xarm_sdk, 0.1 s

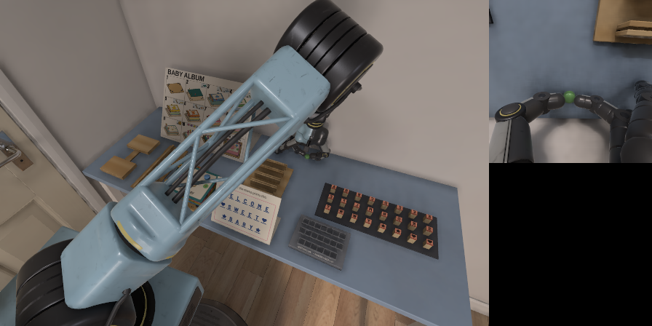R 804 -245 808, 8 2 -100, 10 99 3, 14, tips 0 -21 157, 30 115 164, 0 16 160, -30 114 166. Base. Camera 51 -281 1540, 63 26 -73, 34 -94 -4
arm.set_servo_cartesian([803.8, -244.8, 807.5, 178.1, 4.5, 174.2])
arm.set_gripper_position(77)
arm.move_thumb(0.0, -21.3, 157.5)
arm.move_index(30.3, 115.5, 164.3)
arm.move_middle(0.0, 15.8, 159.6)
arm.move_ring(-30.3, 114.2, 165.9)
base.move(0.0, 0.0, 0.0)

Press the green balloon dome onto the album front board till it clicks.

arm.set_servo_cartesian([803.9, -244.8, 806.7, 178.1, 4.5, 174.2])
arm.set_gripper_position(1)
arm.move_thumb(0.0, -18.6, 156.6)
arm.move_index(30.3, 109.1, 168.7)
arm.move_middle(0.0, 11.6, 158.1)
arm.move_ring(-30.3, 116.5, 164.5)
base.move(-0.2, 0.1, 0.0)
